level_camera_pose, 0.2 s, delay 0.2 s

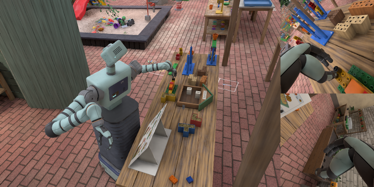R -257 865 716, -22 91 -34, 84 0 -54, 42, tips 13 12 104, 20 67 105, 5 67 105. L 258 1099 1738, 6 100 -1, -58 3 -81, 21, tips 12 -22 104, 20 -55 105, 5 -55 105. Base. Camera 1946, -4 59 80, 100 7 0
R436716429478591466584500446042t500500500i500500500m500500500 L565775685506600499442503419021t500500500i500500500m500500500 B500500500

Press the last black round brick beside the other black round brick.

Rt499500500 L560755678506600499442503419059t500520501i500479500m500479500
